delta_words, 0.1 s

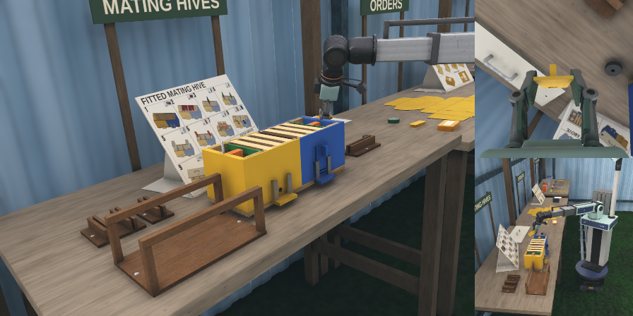R 255 290 1236, -5 89 45, -26 42 -87, 45. Camera 408, -3 31 95, 100 10 0

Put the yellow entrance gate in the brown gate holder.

R right 14 up 2 near 5 tipaway 3 ccw 18 tipright 5 close 10
